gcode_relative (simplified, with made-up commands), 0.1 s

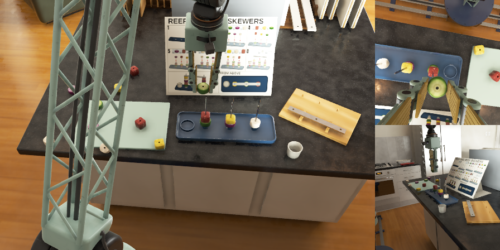R 640 -222 214, 0 2 -100, -4 100 2, 40. Camera -220 -251 1018, 65 6 -76, 9 -100 -1

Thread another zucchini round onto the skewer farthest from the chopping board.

G91 G1 X-0.2 Y-23.2 Z-1.0 A0.0 B0.0 C0.0 S36.7
